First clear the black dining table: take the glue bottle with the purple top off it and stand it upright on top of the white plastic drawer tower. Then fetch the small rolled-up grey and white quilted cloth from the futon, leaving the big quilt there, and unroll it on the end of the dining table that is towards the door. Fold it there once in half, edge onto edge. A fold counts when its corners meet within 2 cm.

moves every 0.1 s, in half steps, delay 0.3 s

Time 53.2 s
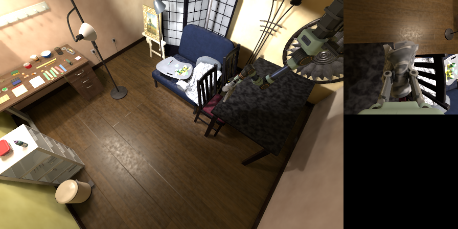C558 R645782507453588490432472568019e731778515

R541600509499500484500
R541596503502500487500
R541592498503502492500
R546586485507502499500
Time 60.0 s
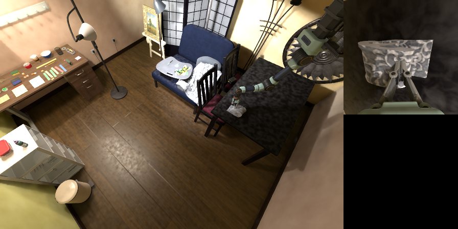C558 R684856491516592463426536558000e748785516

R562500444
R564500442
R564502442
R562504444
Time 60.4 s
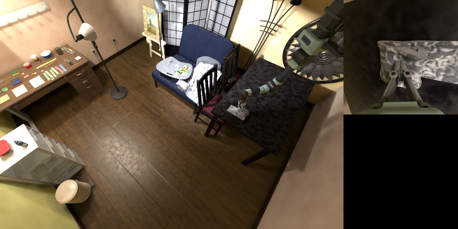C558 R697854478517592463426536557000e760788514

R562504444
R564506445501500501500
R561502448503500503500
R552484453503502506500
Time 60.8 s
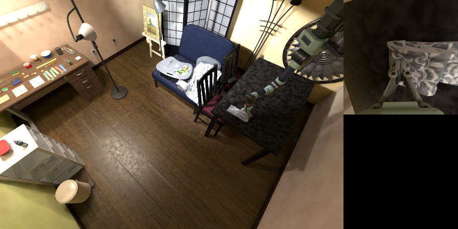C558 R711855466517592463426536557000e770788516

R542460460505502509500
R516434485509502510500
R482424513509502510500
R451446542507502507500
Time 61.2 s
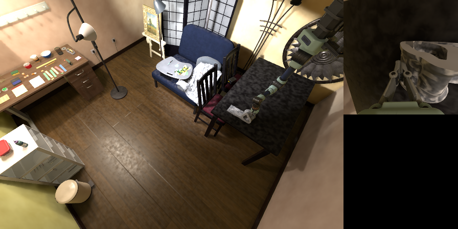C558 R723853455513593466426532559000e776788519

R429474562504502504500
R419494571503500503500
R417500572503500503500
R423512570501500499500
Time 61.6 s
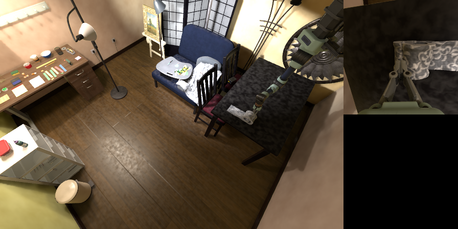C558 R718840460506596471425523562000e778788521

R429522565500500497500
R445524550497500497500
R463522534497500497500
R481514517
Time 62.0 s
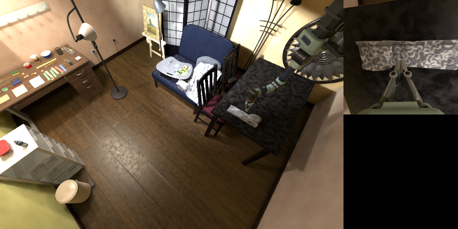C558 R702841474506596471425523562000e772788516

hold
hold
hold
hold
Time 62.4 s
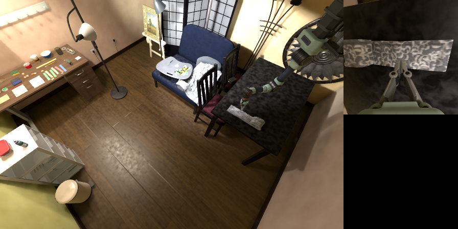C558 R695845480508595470425526561000e765788515

hold
hold
hold
hold
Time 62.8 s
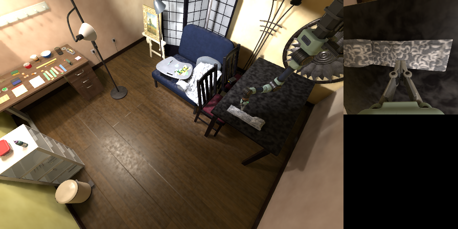C558 R695845481508595470425525561000e765788515

R512510489499500499500
R525520474497498497500
R544532460496498496500
R555540450496498496500
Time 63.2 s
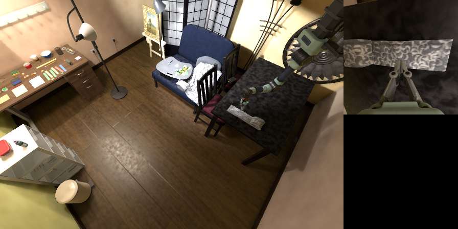C558 R695845480508595470425525561000e765788515

R562546444495500494500
R561546442495500494500
R561536442493498495500
R559524443492498494500
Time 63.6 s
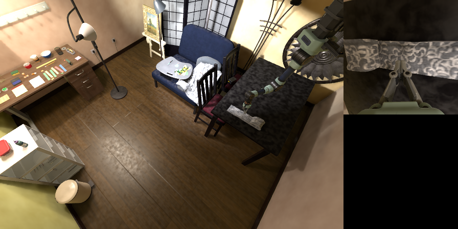C558 R705853471511594468425529560000e769788515

R558512448493498493500
R558500448493498493500
R559488446
R559480446496500498500
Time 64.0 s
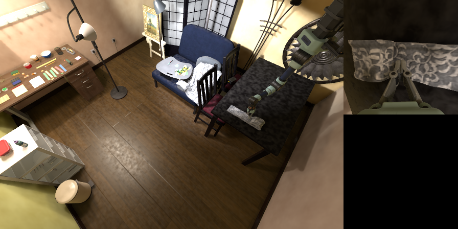C558 R718860459516592464426535557000e773788517

R559480446
R562482444500500500500
R562488444504502504500
R564492442505502506500
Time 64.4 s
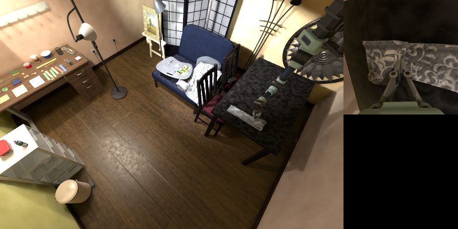C558 R731857447518591462427538556000e776788519

R564496442507502507500
R562494441508502509510
R558472448513504515509
R553450452519504521527
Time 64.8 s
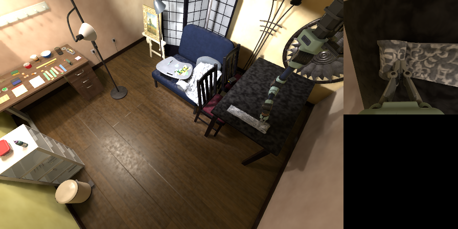C558 R745855435514593465426533558000e775788521

R555444447526506528500
R558454445530508533538
R567478437531508534500
R565502438528508531528
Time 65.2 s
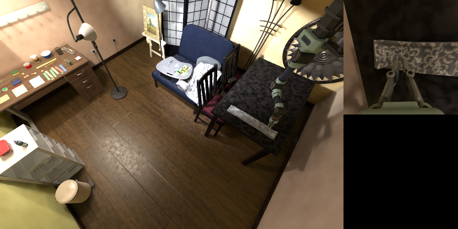C558 R757848424500597477424515564010e772788515

R553508449522506524500
R537506466515504513500
R519504485508502506500
hold
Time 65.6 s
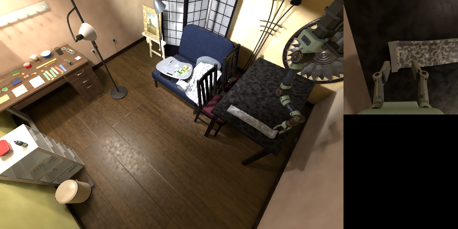C558 R771845411475597498429483568054e775785491

hold
hold
hold
hold
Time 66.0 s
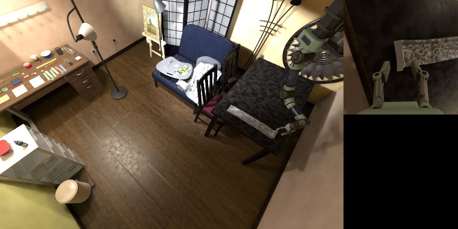C558 R775846408470595504431476568054e779781481

hold
R499512499
R497526497
R493542495
R493552495
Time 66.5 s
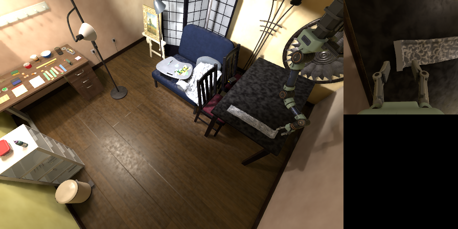C558 R775846408470595504431476568054e778781481

R496552496497498500500
R497546497
R499536499
R499528499500500500487
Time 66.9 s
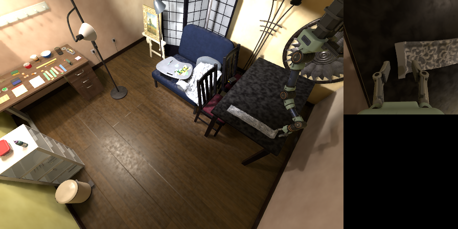C558 R773856407470595504431476568054e779779478

R499516501
R499504501500500500474
R497500503
R497500503499500499483
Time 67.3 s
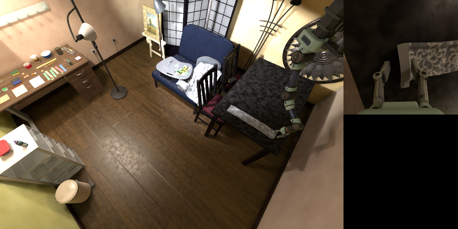C558 R773863407470595504430476567049e779778475

R497498503
R498500504500500500479
R499500501
R497500503
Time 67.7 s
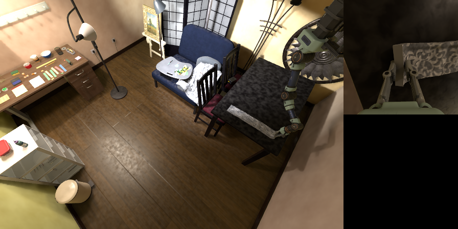C558 R772863407471596503430476568016e779778475

hold
hold
hold
hold
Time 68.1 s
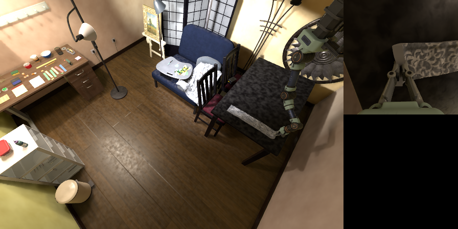C558 R772863408470595503430476568005e778779476

R497482503
R494462505499500499500
R488444511497500497500
R482430516497498497500
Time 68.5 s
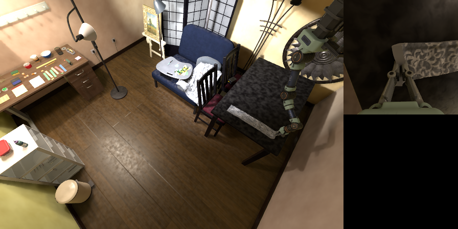C558 R772863408470595503430476568004e778779476

R469428528497498497500
R456434540497498494500
R441446554496498493500
R433458560493498493500
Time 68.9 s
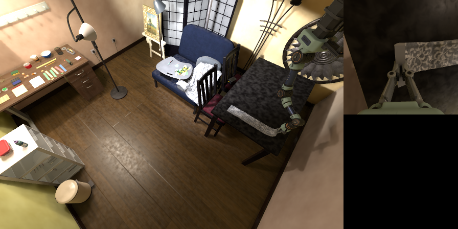C558 R769850411473596500429480567004e776782485

R427462566493500493500
R427464566493500493500
R425464566493498493500
R426466567493498493500
